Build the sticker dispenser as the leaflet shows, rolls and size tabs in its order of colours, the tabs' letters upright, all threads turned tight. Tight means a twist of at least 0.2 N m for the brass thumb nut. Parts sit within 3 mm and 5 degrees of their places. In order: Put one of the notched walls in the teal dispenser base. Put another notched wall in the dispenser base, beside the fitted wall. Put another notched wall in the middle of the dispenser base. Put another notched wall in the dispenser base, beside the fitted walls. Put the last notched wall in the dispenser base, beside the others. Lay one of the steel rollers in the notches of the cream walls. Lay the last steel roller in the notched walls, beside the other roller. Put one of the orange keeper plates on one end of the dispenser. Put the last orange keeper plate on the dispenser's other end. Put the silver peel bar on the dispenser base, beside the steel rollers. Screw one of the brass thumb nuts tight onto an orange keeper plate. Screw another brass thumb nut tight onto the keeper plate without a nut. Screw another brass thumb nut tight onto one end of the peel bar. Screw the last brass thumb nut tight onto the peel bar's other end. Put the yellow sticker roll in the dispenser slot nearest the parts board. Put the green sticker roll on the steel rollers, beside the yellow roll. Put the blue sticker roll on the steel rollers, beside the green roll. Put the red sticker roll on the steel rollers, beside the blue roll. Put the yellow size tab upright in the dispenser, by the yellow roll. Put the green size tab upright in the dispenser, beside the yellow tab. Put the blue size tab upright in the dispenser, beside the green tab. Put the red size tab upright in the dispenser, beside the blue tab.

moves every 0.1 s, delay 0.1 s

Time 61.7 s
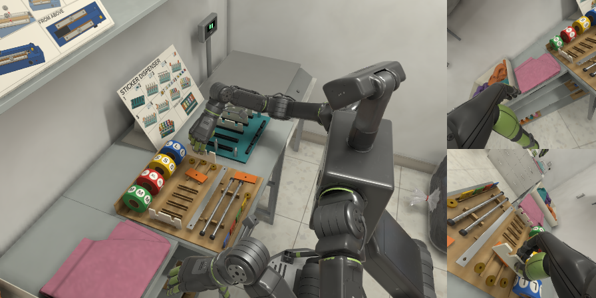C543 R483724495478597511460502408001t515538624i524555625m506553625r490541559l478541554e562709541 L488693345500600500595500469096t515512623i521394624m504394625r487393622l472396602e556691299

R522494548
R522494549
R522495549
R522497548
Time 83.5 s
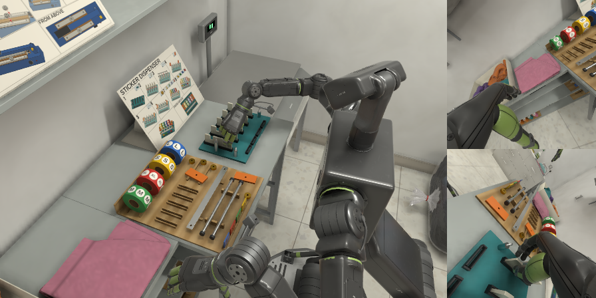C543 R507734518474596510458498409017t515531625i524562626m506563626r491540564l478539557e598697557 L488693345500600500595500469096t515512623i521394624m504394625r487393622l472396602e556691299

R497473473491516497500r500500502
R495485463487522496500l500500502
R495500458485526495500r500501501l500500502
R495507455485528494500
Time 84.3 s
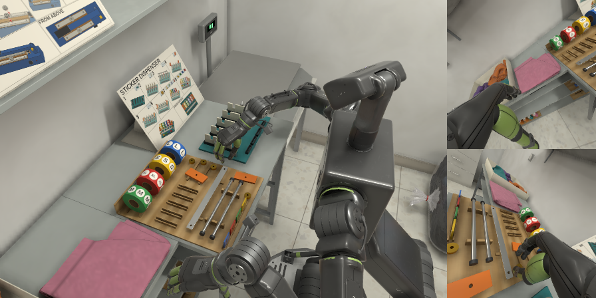C543 R502734480486598485405482473022t515529625i524565626m506565626r491540566l479539560e583710550 L488693345500600500595500469096t515512623i521394624m504394625r487393622l472396602e556691299

R494508456485529494500
R494508457485529494500
R495507457485529495500
R496507461487527495500
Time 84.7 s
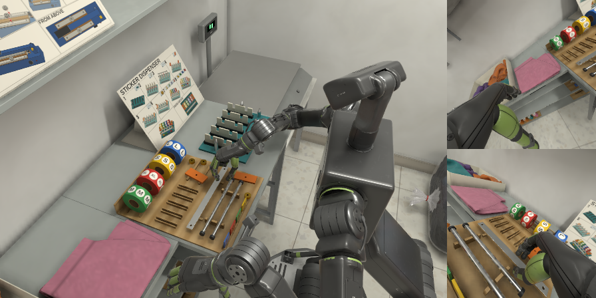C543 R500736462483594471402487514022t515529625i524565626m506566626r491540566l479539560e568726532 L488693345500600500595500469096t515512623i521394624m504394625r487393622l472396602e556691299

R496508467489522496500
R497511479493514498500
R499513490496508498500
R500509497
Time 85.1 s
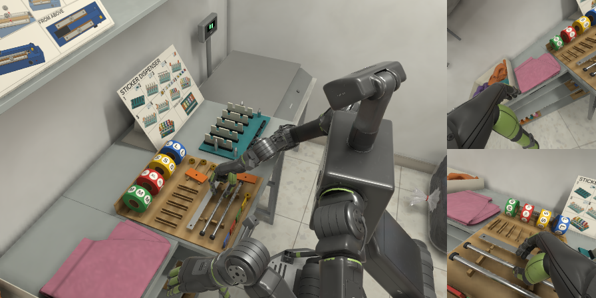C543 R498742451480591465408495540022t515529625i524565626m506566626r491540566l479539560e564735518 L488693345500600500595500469096t515512623i521394624m504394625r487393622l472396602e556691299

hold
R501500500
hold
hold
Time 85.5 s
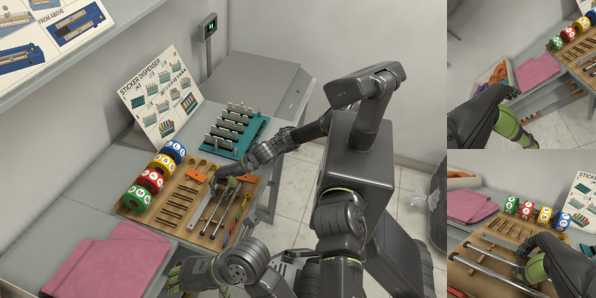C543 R498742450480591465408495539022t515529625i524565626m506566626r491540566l479539560e564735517 L488693345500600500595500469096t515512623i521394624m504394625r487393622l472396602e556691299

hold
hold
hold
R500499502
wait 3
R501506501500501501500
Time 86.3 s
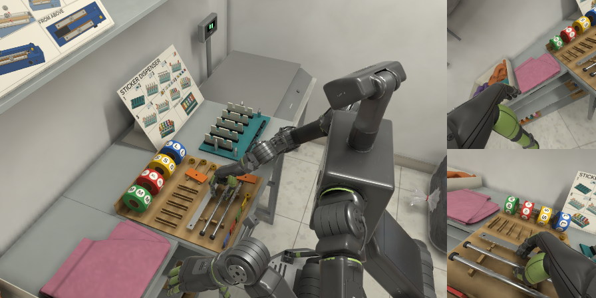C543 R498742451480591465408495539022t515529625i524565626m506566626r491540566l479539560e564735518 L488693345500600500595500469096t515512623i521394624m504394625r487393622l472396602e556691299

R501512501
R501513501
R500511501
R500506501
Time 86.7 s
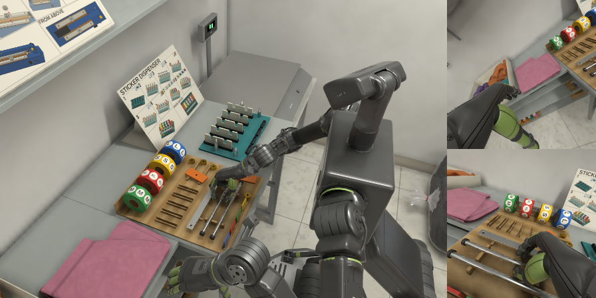C543 R498747451479591465409494540022t515529625i524565626m506566626r491540566l479539560e567737518 L488693345500600500595500469096t515512623i521394624m504394625r487393622l472396602e556691299

hold
hold
Rt500508500i500494500m500494500
hold
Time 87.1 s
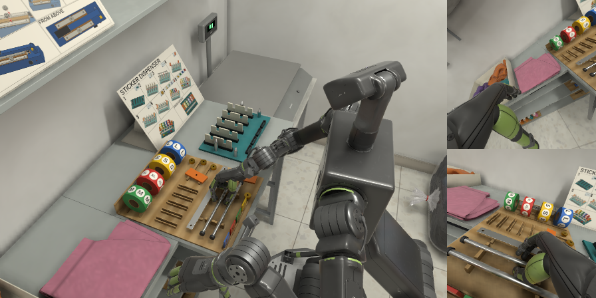C543 R499748451479591465409494540015t515532625i524563626m507563626r491540566l479539560e568737518 L488693345500600500595500469096t515512623i521394624m504394625r487393622l472396602e556691299

Rt500507499i500494499m500494499
Rt500502499i500494499m500494499
Ri500495500m500494500
Ri499500500
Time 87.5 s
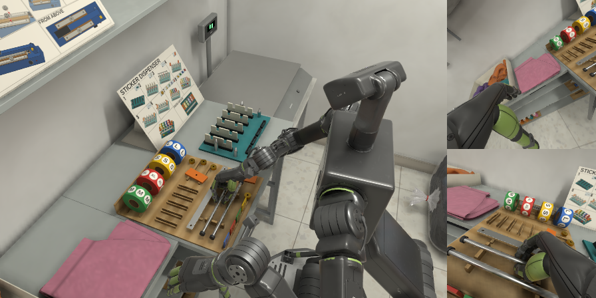C543 R498748451479591465409494540008t515534625i525558626m507556625r491540566l479539560e568737518 L488693345500600500595500469096t515512623i521394624m504394625r487393622l472396602e556691299

hold
Rt501507499i499497499m500499499
Rt501511496i499494498m499497497r499500497l500500498
Rt502515495i499492498m499495496l501500497
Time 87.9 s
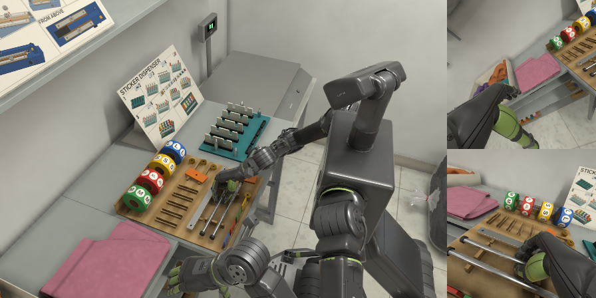C543 R499748451479591465409494540006t515536624i524558625m506555625r490540565l478539559e568737518 L488693345500600500595500469096t515512623i521394624m504394625r487393622l472396602e556691299

R500498501499500501500m499494497r500500497
R501496502496500502500t501512496r500500497l501501497e504499506
R501494503492500503500
R501492503489499505500r500500497l500500498
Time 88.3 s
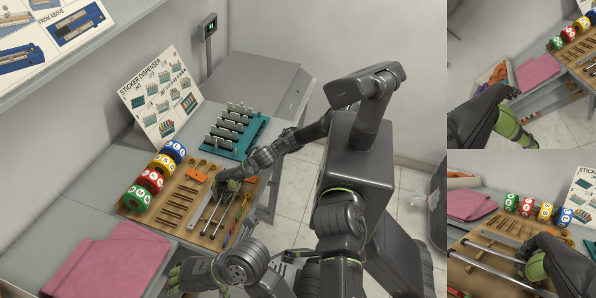C543 R498746451475587458409494540004t515536624i524558626m506554625r490540561l479540555e570737520 L488693345500600500595500469096t515512623i521394624m504394625r487393622l472396602e556691299

R502488503489499505500i499492497m500496498r500500497l500500498
R502475506492499503500
R501465511t502512496r500501497l500501498
R501471525e498483520
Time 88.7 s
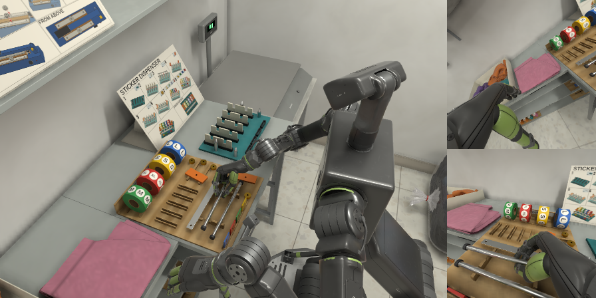C543 R499735454473582449408494540004t514536624i524557625m506553624r490541558l478541553e572736524 L488693344500600500595500469096t515512623i521394624m504394625r487393622l472396602e556691299

R502484540e513480531
R502492547500500499500m500497499r500501499l500501498e523480534
R502494548501500499500e526479532
R502495548501500499500e528477529
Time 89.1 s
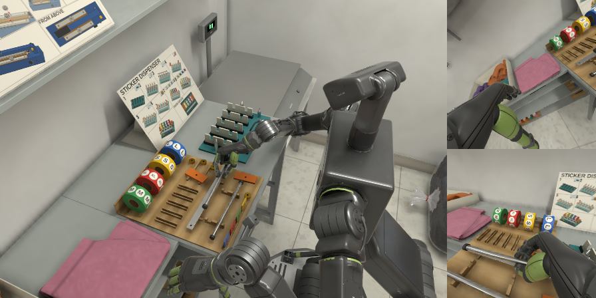C543 R499732472474583450408495540004t514536624i524557625m506553625r490542557l478542551e581727538 L488693345500600500595500469096t515512623i521394624m504394625r487393622l472396602e556691299

R502496547501500499500i498492497m500498499r499501499e529476526
R502495547501501499500e529474525
R502495547500501499500
R501495548500500499500
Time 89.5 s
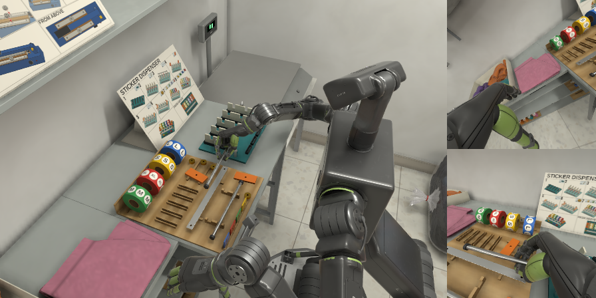C543 R500731493475584451409497540004t514536624i524557625m506553625r490542556l478542551e594716549 L488693345500600500595500469096t515512623i521394624m504394625r487393622l472396602e556692299

R501495548501500499500
R501495547501500499500
R501495547501500499500
R501495548501501499500
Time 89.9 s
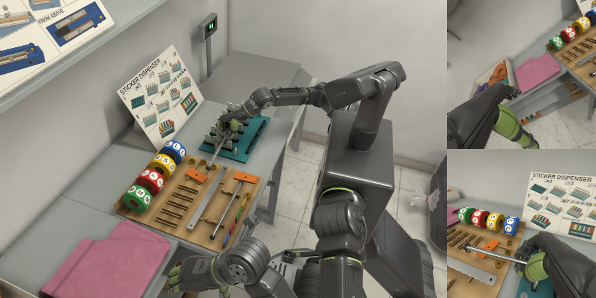C543 R501729514477585452408498540004t514536624i524557625m506553625r490542556l478542551e604705555 L488693345500600500595500469096t515512623i521394624m504394625r487393622l472396602e556691299

R502496548501501498500
R502496548
R501495548501500499500
R501495547
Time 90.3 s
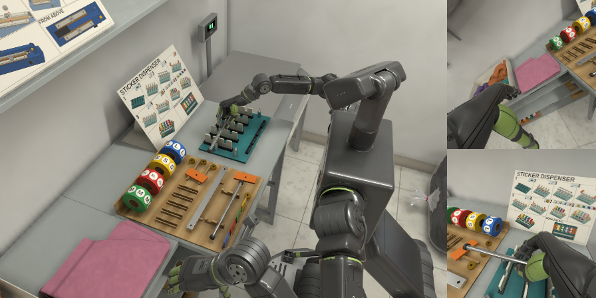C543 R502728538480586454408500540004t514536624i524557625m506553625r490542556l478542551e609698557 L488693345500600500595500469096t515512623i521394624m504394625r487393622l472396602e556691299

R501495547501501499500
R501496547501501499500
R501498544501500499500
R501506531501500499500
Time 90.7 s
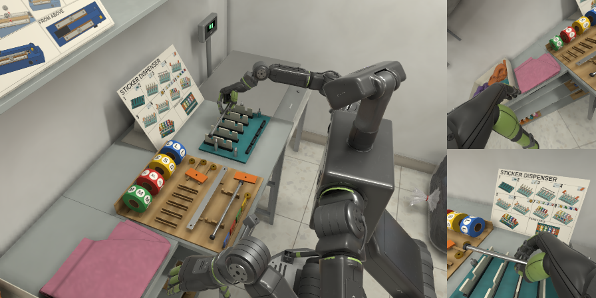C543 R503727558481587454409501540004t514536624i524557625m506553625r490542556l478542551e608697557 L488693345500600500595500469096t515512623i521394624m504394625r487393622l472396602e556691299

R500513514
R500510505
R501503501t503512496i498491497r500501500
hold
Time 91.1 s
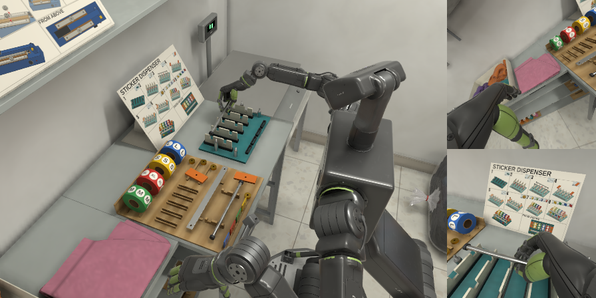C543 R503731560481587455408501540004t514536624i524557625m506553625r490543556l478542551e608698557 L488693345500600500595500469096t515512623i521394624m504394625r487393622l472396602e556691299

hold
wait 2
R500498499
hold
hold
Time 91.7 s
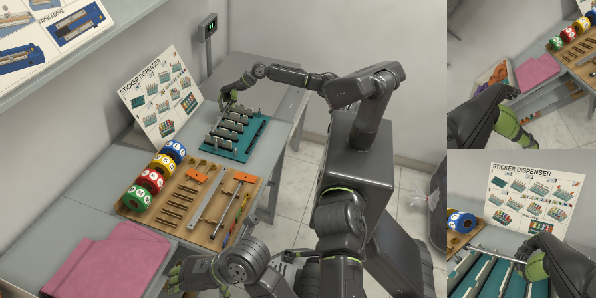C543 R503731559481587455409501540004t515536624i524557626m506553625r490543556l478542551e608698557 L488693345500600500595500469096t515512623i521394624m504394625r487393622l472396602e556691299

hold
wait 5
R500503499500501500500t503511497m500499500
R501508499500502500500m501500500
R501509499500502500500t502510497i498492497
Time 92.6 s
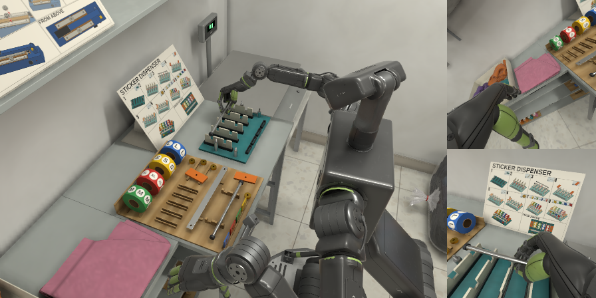C543 R503733559481587455409501542004t515536624i524557626m506553625r490543556l478542551e609698557 L488693345500600500595500469096t515512623i521394624m504394625r487393622l472396602e556691299

R501508500t502509497i498493497m500500499
R500509500
R500510500m499500500
R500509500502500499500i499493498m500499500
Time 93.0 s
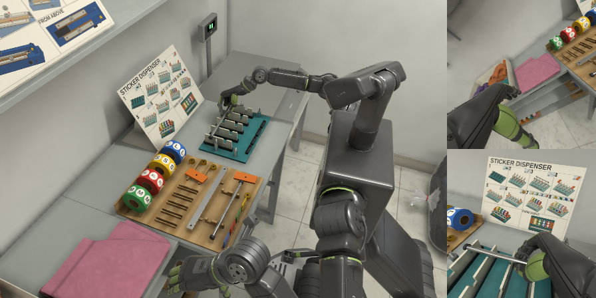C543 R503738559480587455409501543005t514536624i523557625m506554625r490543556l478542551e609700557 L488693345500600500595500469096t515512623i521394624m504394625r487393622l472396602e556691299

R500507499504500498500t503508498
R500503498508500497500
R500500498513500495500
R500499498515500494500
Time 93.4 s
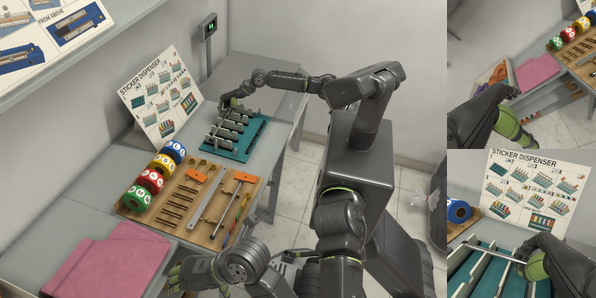C543 R503740559486594470410500543005t515535624i524557626m507555625r490543556l478542551e608699557 L488693345500600500595500469096t515512623i521394624m504394625r487393622l472396602e556691299

R499500498514499494500
R499503499511499495500
R500505499508500496500
R500506499507500497500
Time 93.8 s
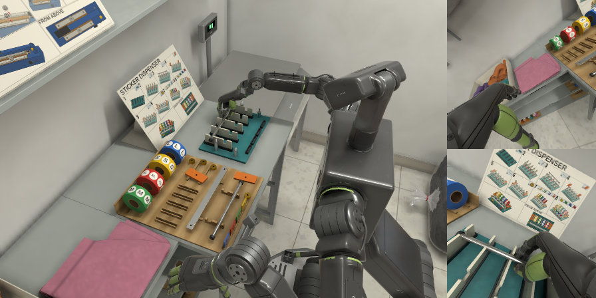C543 R503742560493598483409500542006t516535624i524556625m507555626r490543556l478542551e605700557 L488693345500600500595500469096t515512623i521394624m504394625r487393622l472396602e556691299

R499506499506500498500t500506498i499496498
R500504499t500502500i500499500m500499500
Rt500499500i500502500m500501500
R500499500t500496500i500504500m500504500
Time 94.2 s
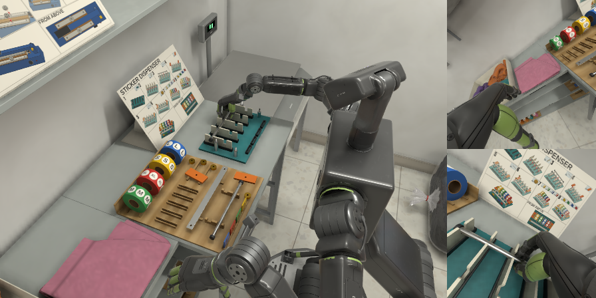C543 R503744559494599488409500542005t516535625i524557625m507555626r490543556l478542551e604701556 L488693345500600500595500469096t515512623i521394624m504394625r487393622l472396602e556691299

Rt500494500i500506500m500506500
Rt500492500i500508500m500510500r500498503l500498504
Rt500496500m500507500r500499503l500499503
Rr500498507l501498506
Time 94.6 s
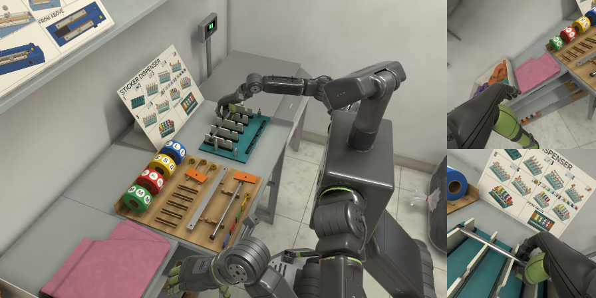C543 R503744559494599488409500542022t516528624i524565625m507565625r490542559l478540554e604701556 L488693345500600500595500469096t515512623i521394624m504394625r487393622l472396602e556691299

Rt499500500r500500504l501499503
Rr500500502l500500503
Rr500500502l500500502
Rl501499502
Rr500500502l501499502
Rr500500502
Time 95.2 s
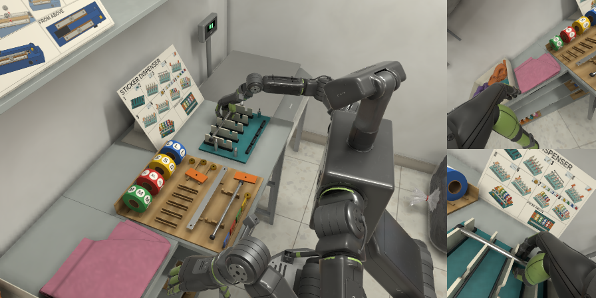C543 R503744559494599488409500542022t515528625i524566625m507565625r490541565l479539559e604701556 L488693345500600500595500469096t515512623i521394624m504394625r487393622l472396602e556691299

hold
Rr500499501
Rr500499501
R501500500
hold
R500500500
hold
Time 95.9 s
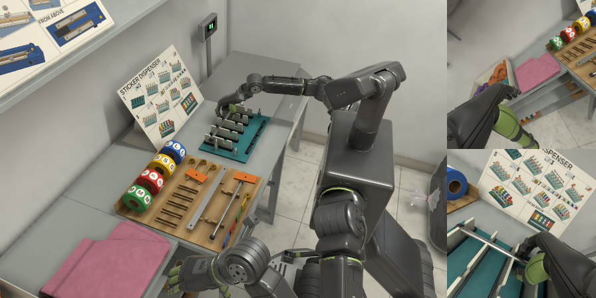C543 R503744559494599488409500542022t515528625i524566625m507565625r490540566l479539559e604701556 L488693345500600500595500469096t515512623i521394624m504394625r487393622l472396602e556691299

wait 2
R500487500
R501473500
R501462498
R501459492
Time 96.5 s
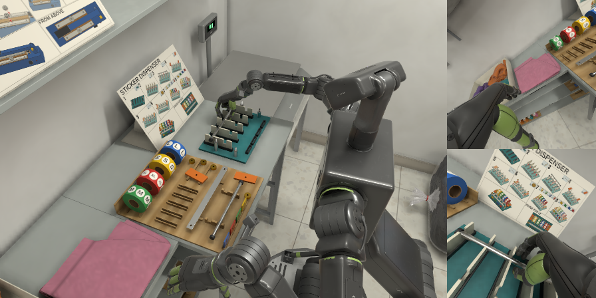C543 R503734559494599489409500542022t515528625i524566625m507565625r490540566l479539559e603698557 L488693345500600500595500469096t515512623i521394624m504394625r487393622l472396602e556691299

R502470474498499500500
R502486456497499500500e496499500
R502499448496500501500e496503499
R502504446495500501500
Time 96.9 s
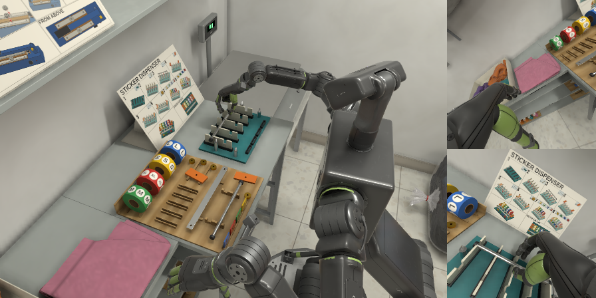C543 R504726546493599486409500542022t515528625i524566625m507565625r490540566l479539559e601698557 L488692345500600500595500469096t515512623i521394624m504394625r487393622l472396602e556691299

R503507446495499501500
R503507446496499501500
R503508447496500501500
R502508446496500501500
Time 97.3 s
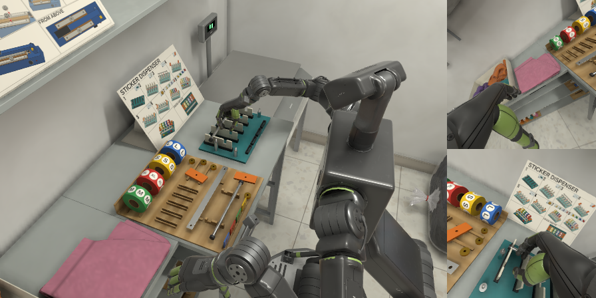C543 R505729521491598480409500542022t515528625i524566625m507565625r490540566l479539559e595704555 L488693345500600500595500469096t515512623i521394624m504394625r487393622l472396602e556691299

R502507446496499501500
R503507446495499501500
R503507446495499502500
R502507447496500502500
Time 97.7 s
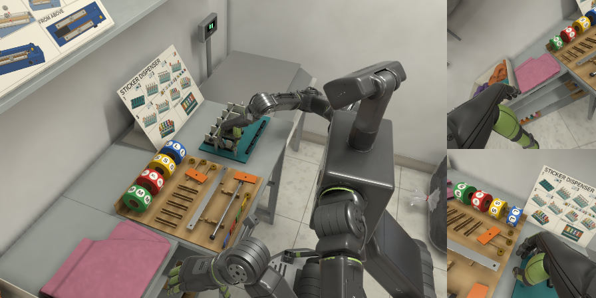C543 R505732497489596474409501541022t515528625i524566625m507565625r490540566l479539559e584715548 L488693345500600500595500469096t515512623i521394624m504394625r487393622l472396602e556691299

R502507447496500501500
R502507447496499501500
R503507447496499501500e469519468
R503507447496500501500e471518465
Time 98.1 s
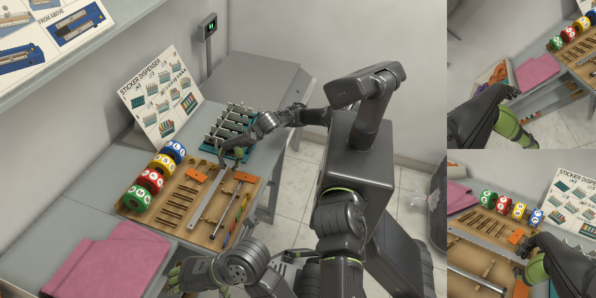C543 R506735472486594468409501541022t515528625i524566625m507565625r490540566l479539559e570725534 L488693345500600500595500469096t515512623i521394624m504394625r487393622l472396602e556691299

R502506448496500501500e474518462
R502507451496500501500e479516462
R502511467497500501500e490513475
R502514484
